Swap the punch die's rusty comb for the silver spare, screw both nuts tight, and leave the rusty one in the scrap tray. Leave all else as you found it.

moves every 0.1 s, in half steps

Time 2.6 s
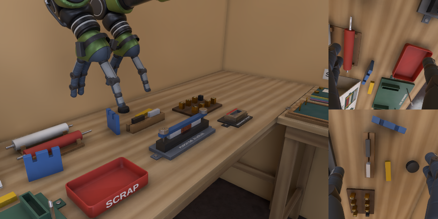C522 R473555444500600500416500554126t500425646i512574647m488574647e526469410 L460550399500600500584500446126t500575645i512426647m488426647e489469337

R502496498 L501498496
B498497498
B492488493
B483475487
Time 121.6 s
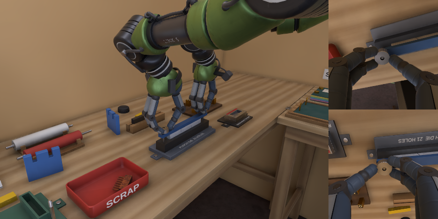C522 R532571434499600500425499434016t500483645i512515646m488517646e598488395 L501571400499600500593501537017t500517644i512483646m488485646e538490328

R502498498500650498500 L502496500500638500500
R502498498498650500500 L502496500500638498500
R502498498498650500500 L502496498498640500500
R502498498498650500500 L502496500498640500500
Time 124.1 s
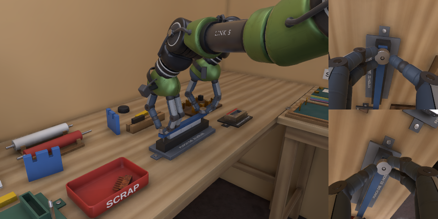C522 R531571434501600499597499475017t500482645i512515646m488516646e622495390 L500571400500600500425500566017t500518644i512483646m488485646e553495315

R500496498502496502500t500501500i500499500m500499500 L500496498500496500500t500499500i500501500m500501500
R500496498502478500500t500499500i500501500m500501500 L500496498500476500500t500502500i500499500m500499500
R500494498500454500500t500497500i500502500m500502500 L500496498500450500500t500503500i500498500m500498500
R500496498500420500500t500496500i500503500m500504500 L500496498500414500500t500503499i500497499m500497499
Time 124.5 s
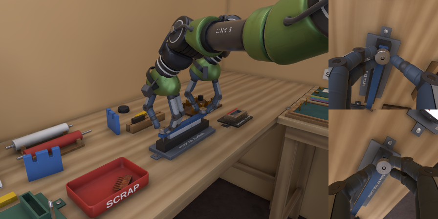C522 R531571434501600500600499491021t500479645i512518647m488518647e621495390 L500571400501600500414501551022t500521645i512482646m488482647e553495316

R502496498500392500500t500496500i500503500m500504500 L500496498500384500500t500502500
R502496498500374502500t500498500i500503500 L500496498500362502500i500498500
R500496498500364502500i500504500m500503500 L500496498500354502500i500498500m500497500
R500498498498362502500 L502496498498350502500t500501501i500498501m500497501
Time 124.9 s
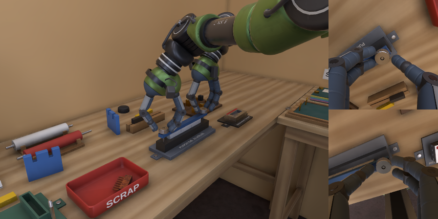C522 R531571434501600501580499560028t500477645i512522647m488522647e616493396 L500570400501600501403501475026t500522645i512479646m488480646e550492325

R500498498498360500500 L502496498498350500500m500497501
R502498498498362500500 L504498498498350500500t500501501
R504498498500362500500t500499500 L503498496498350500500t500501500i500499500
R503498496500362498500 L503498496498350498500
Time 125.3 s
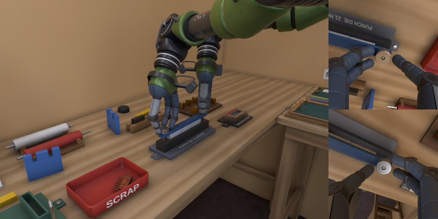C522 R531571434499600501510499599030t500476645i512523647m488523647e603488404 L500570400499600501458501409029t500523645i512478647m488478647e543486340

R504496498500360498500 L503496496498350498500
R504496498500360498500 L504496498500350498500
R504496498500360498500 L504496498500350498500
R504498498500360498500 L504498498500352498500
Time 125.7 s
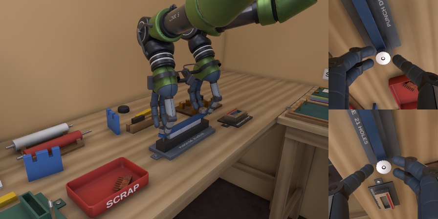C522 R532571434499600500433499575030t500476645i512523647m488523647e592482408 L501570400499600501544501410029t500524645i512477647m488478647e535480347

R502498500502356500500 L504498498500354498500
R502496500500354500500 L502498498500358498500
R504496498502350500500 L502496498500360498500
R504498499502350498500 L504498498500360498500
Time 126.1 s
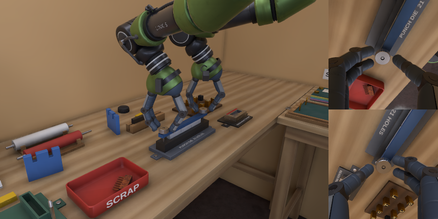C522 R532571434499600500400499498030t500476645i512523647m488523647e588482403 L501570400500600500596500474029t500524645i512477647m488478647e532483341

R504498499502350498500 L504498499500360500500
R502498502502350498500 L504498499502362500500
R502500502502350500500 L502500502502362500500
R502500502502350500500 L502500500502362500500
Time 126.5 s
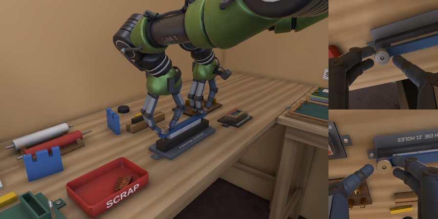C522 R532571435500600499439499421030t500476645i512523647m488523647e597488396 L501570400500600500585500553029t500524645i512477647m488478647e538489329

R500500500502350502500 L502500500500362500500
R500500500500350502500 L502500500500362500500
R500500498500350502500 L500500500500362502500
R500500500502358502500 L500500500502370502500
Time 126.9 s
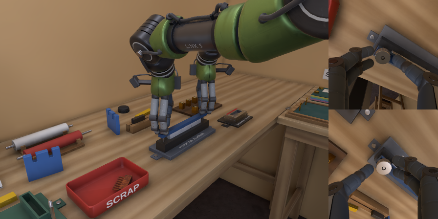C522 R531571434501600499523498403030t500476645i512523647m488523647e612493391 L500571400501600499519501598029t500524645i512477647m488478647e547494318

R500500500502368504500 L500500500502378504500
R498498500502394504500 L500500502502402502500
R498498500501436504500 L500498502502440502500
hold
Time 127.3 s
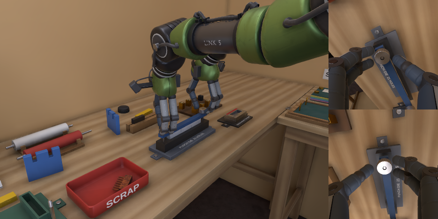C522 R531571435500600500572500430030t500476645i512523647m488523647e620495389 L500571401500600500467500595029t500524645i512477647m488478647e552495314

hold
hold
hold
Rt500505500i500494500m500494500 Lt500496500i500505500m500505500
hold
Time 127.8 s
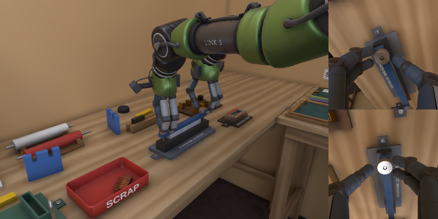C522 R531571435500600500573500431028t500477645i512522647m488522647e621495389 L500571400500600500466500594028t500523645i512478647m488478647e552495313

R502498500500504500500t500505500i500494500m500494500 L502500500500504500500t500496500i500505500m500505500
R502498500500510500500t500505500i500495500m500495500 L502500500500510500500t500496500i500505500m500505500
R502498500500530500500t500501499i500498499m500498499 L502500500500528500500t500498500i500501500m500501500
R502500500500554500500t500505498i500495498m500494498 L502498500500550500500t500496499i500504499m500503499
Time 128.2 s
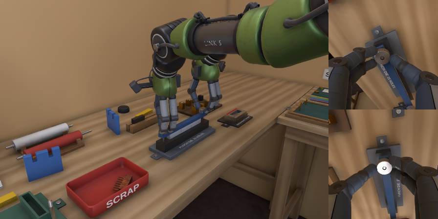C522 R531571435500600500568500427019t500481646i512517647m488518647e621495389 L500571400500600500472500596019t500519645i512482647m488483647e552495314

R502500500500588500500t500510495i500492496m500491496 L502498498500582500500t500492496i500507497m500506497
R502500500500616500500t500512496i500491497m500490496 L504498498500608500500t500488495i500510496m500509496
R502498500500636500500t500512496m500490496 L504498498500626500500m500508497
R504498499502646500500 L504498499502634500500i500509497m500508498
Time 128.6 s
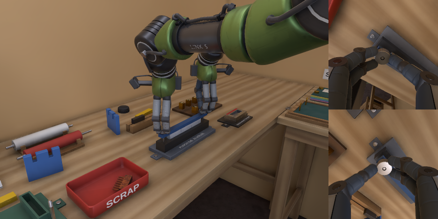C522 R531571435500600499514499401017t500483644i512516646m488517646e613493390 L501571400500600499527501596017t500518644i512483646m488485646e548494317

R504498498502648500500 L504496499502638500500
R504498498502650498500i500491497 L502496500502638498500i500510497
R504498498500650498500 L502496500500638498500
R504498498498650498500 L502498498500638498500
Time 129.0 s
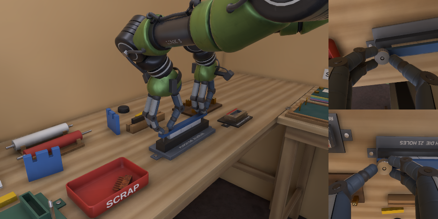C522 R532571434499600500433500426017t500482645i512516646m488517646e598488395 L501571400499600500589501546017t500518644i512483646m488485646e538490328

R502498498498650500500 L502498498500638500500
R502498498498650500500 L502496498500638500500
R502498498498650500500 L502496498498638500500
R502496498498650498500 L502496498498640500500
